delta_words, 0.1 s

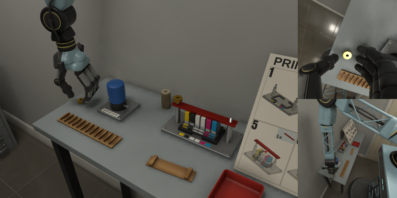R -280 493 785, 1 100 0, 97 -1 -23, 47, tips 0 -36 176, 30 34 178, 0 34 178, -30 34 178. Camera 536, -3 56 83, 100 6 0

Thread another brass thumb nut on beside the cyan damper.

R left 1 down 5 tipaway 0 open 1t500500500i500500500m500500500r500500500
